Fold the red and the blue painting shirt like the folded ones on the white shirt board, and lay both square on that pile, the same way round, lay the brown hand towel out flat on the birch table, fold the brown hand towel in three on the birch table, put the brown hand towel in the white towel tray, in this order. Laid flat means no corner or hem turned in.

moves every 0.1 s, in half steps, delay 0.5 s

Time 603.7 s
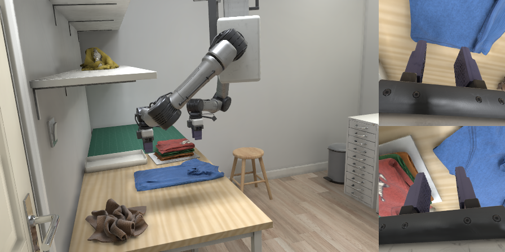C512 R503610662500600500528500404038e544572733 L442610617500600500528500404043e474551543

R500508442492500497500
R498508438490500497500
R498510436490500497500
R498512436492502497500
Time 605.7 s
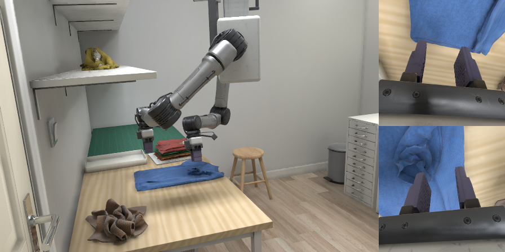C512 R502624604508596473526472407038e538585688 L442610617500600500528500404043e474551543

R481522552
R478512558
R476506560
R476502562
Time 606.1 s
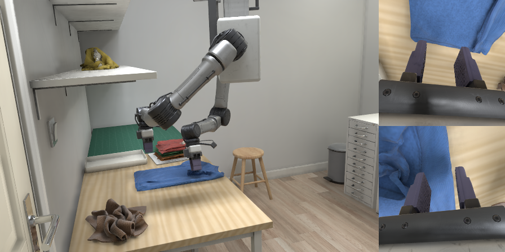C512 R500632597509594468525466409038e537585683 L442610617500600500528500404043e474551543

R478498560
R482494557
R489484547
R496472538
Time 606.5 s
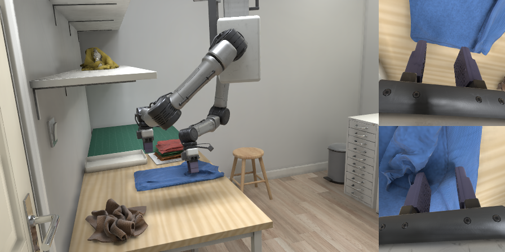C512 R497638607509594467525466409038e537584691 L442610617500600500528500404043e474551543

R501470528
R502476520
R501486510
hold
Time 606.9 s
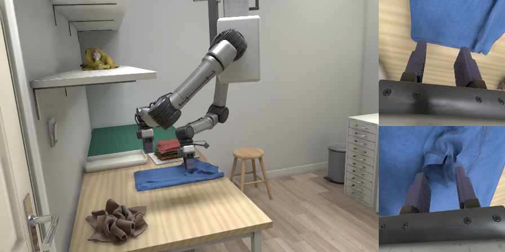C512 R492637621509594467525466409038e536583701 L442610617500600500528500404043e474551543

hold
hold
R501494514504500500500 L494502503
R501488532508500503500 L487504509
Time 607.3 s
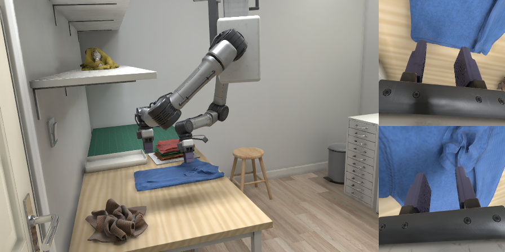C512 R492631627509594467525466409038e537582707 L442610617500600500528500404043e474551543

R499486550512500503500 L478508516
R502486560514500503503e500486544 L474514520500502500500
R502486566518500504500 L470522519
R503490569520500506500 L470528521
R504494565520500506500 L470532521
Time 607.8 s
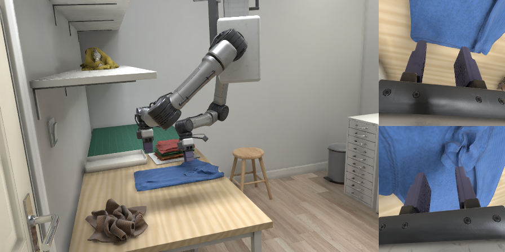C512 R492630629509594468525467409038e537582709 L442610617500600500528500404043e474551543

R506498561520500504500 L470536523
R505506557518500504500 L470542523500502500500
R507516551516500504500 L470546523
R508530541512500503500 L476554520
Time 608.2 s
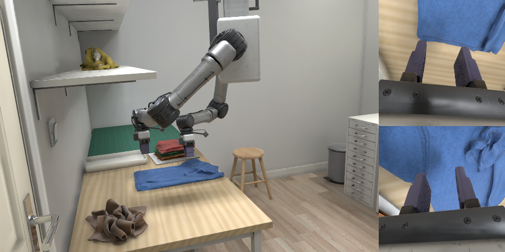C512 R492627641506597479526478406038e537579717 L437614621500600500527500404043e472551550

R505542531510500503500 L483560514
R502546516 L489558509
R502544504 L494552503
R502536500 L498542500
